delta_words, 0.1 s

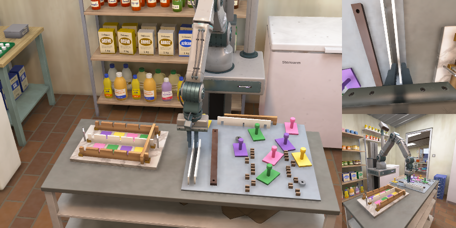R 54 936 1258, 0 100 0, -99 0 14, 11. Base. Camera 1009, -2 54 84, 100 3 0

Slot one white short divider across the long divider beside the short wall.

R down 6 B500500500
